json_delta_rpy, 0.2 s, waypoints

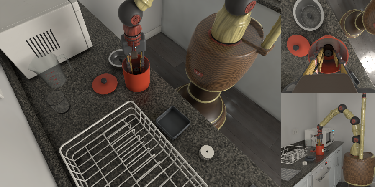R 557 -127 1021, -1 0 -100, -82 58 1, 36. Base. Camera 888 324 1666, -33 -43 -84, -75 66 -4

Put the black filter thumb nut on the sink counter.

{"arm": {"position": {"x": -0.2, "y": 0.5, "z": 0.4}, "rotation": {"roll": -0.5, "pitch": -0.2, "yaw": -23.0}, "grip": 0.13}}
